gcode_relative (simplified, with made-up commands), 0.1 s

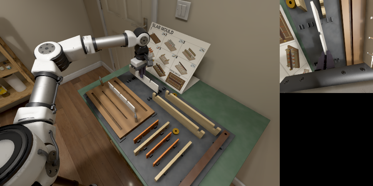R 776 208 107, 0 1 -100, -100 0 0, 4. Base. Camera 412 -240 596, 40 53 -74, 77 -64 -4

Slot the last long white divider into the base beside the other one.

G91 G1 X-18.5 Y-0.9 Z11.5 A0.0 B0.0 C0.0 S0.3
